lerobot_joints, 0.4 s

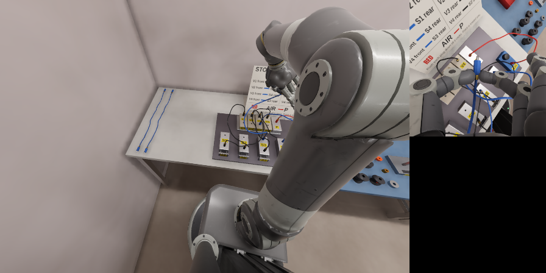R joints -26 11 -21 101 -53 74 134, 600 -77 1113, 21 -52 -83, -73 -65 22, 5, tips 0 -16 159, 30 94 177, 0 12 161, -30 94 177. Torso joints 689. Base. Head 13 57. Camera 8 172 1545, 53 12 -84, 22 -98 0
{"j1.pos": -26.1, "j2.pos": 10.6, "j3.pos": -20.8, "j4.pos": 101.3, "j5.pos": -53.2, "j6.pos": 73.8, "j7.pos": 134.1, "grip.pos": 3, "thumb_x.pos": 0.0, "thumb_y.pos": -16.4, "thumb_z.pos": 158.7, "index_x.pos": 30.3, "index_y.pos": 93.8, "index_z.pos": 176.9, "middle_x.pos": 0.0, "middle_y.pos": 11.6, "middle_z.pos": 160.9, "ring_x.pos": -30.3, "ring_y.pos": 93.7, "ring_z.pos": 176.7, "t1.pos": 689.2, "forward.pos": 0.0, "left.pos": 0.0, "turn_left.pos": 0.0, "pan.pos": 12.6, "tilt.pos": 57.1}

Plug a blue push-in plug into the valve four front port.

{"j1.pos": -17.8, "j2.pos": 18.4, "j3.pos": -21.1, "j4.pos": 94.1, "j5.pos": -37.3, "j6.pos": 78.6, "j7.pos": 126.7, "grip.pos": 0, "thumb_x.pos": 0.0, "thumb_y.pos": 2.6, "thumb_z.pos": 145.7, "index_x.pos": 30.3, "index_y.pos": 93.6, "index_z.pos": 177.0, "middle_x.pos": 0.0, "middle_y.pos": -16.4, "middle_z.pos": 139.9, "ring_x.pos": -30.3, "ring_y.pos": 94.4, "ring_z.pos": 176.9, "t1.pos": 689.2, "forward.pos": 0.0, "left.pos": 0.0, "turn_left.pos": 0.0, "pan.pos": 12.6, "tilt.pos": 57.1}
